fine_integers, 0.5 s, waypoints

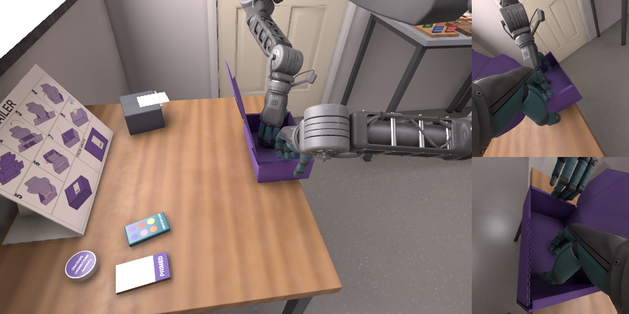R 403 120 751, -7 -7 -100, 65 75 -10, 52, tips 15 14 124, 20 81 125, 4 80 125, -13 80 122. L 441 288 814, 0 -5 -100, 21 98 -5, 40, tips 15 -18 124, 20 -76 125, 4 -71 125, -13 -76 122. Base. Camera 742 674 1275, -26 -67 -69, -94 34 2
40312,11974,75062,-10848,-29062,1415,5171,1475,1367,12428,2042,8118,12524,433,7959,12538,-1284,8046,12199,44053,28815,81371,3306,31184,-831,4001,1523,-1811,12441,2027,-7572,12531,411,-7051,12534,-1254,-7629,12156,0,0,0

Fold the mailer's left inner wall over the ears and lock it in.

40019,11660,75023,-10834,-28972,1838,5728,1474,1357,12428,2180,8649,12580,461,8372,12653,-1282,8063,12201,43795,29838,83356,322,32435,-1971,6145,1531,-977,12430,2127,-8472,12531,434,-8548,12634,-1214,-8437,12149,16,-5,-4
